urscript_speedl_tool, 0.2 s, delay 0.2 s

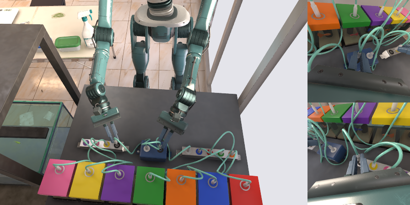R -167 798 327, 34 56 -75, -91 0 -42, 10. L 25 783 299, -45 57 -69, -83 1 55, 10. Base. Camera 881, -1 85 53, 100 1 0

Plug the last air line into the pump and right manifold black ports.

speedl(in_tool([-0.022, -0.001, 0.015, 0.00, 0.00, 0.00]), a=5) # right
rq_move(255) # right
speedl(in_tool([-0.016, 0.000, 0.012, 0.00, 0.00, 0.00]), a=5) # left
rq_move(255) # left
set_base([0.000, 0.000, 0.00])
